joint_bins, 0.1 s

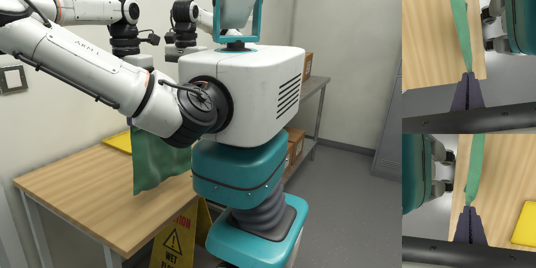R joints 112 31 -74 124 121 -100 12, 276 -89 286, 0 0 -100, 100 -5 0, 2. L joints 134 41 -98 126 129 -89 -11, 287 136 287, 0 0 -100, -100 5 0, 2. Torso joints 398. Base. Camera -230 632 536, 49 -78 -38, -85 -53 -1

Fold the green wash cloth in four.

125 128 126 132 124 131 130 0 125 129 126 132 124 132 130 2 128 128 128 128
